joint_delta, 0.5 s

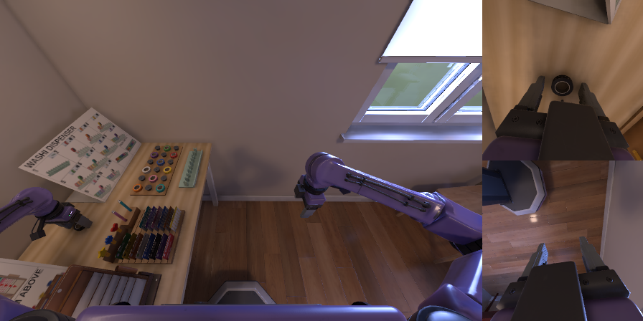R joints 71 66 104 127 -61 -112 6, 400 -220 174, 0 0 -100, 100 3 0, 65. L joints 78 79 65 54 -49 -70 -8, 388 697 17, 0 0 -100, 4 -100 0, 69. Torso joints 798. Base. Head 0 48. Camera 129 0 713, 67 0 -74, 0 -100 0

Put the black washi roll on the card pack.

L498497499496503502497467 B500500500 E500500
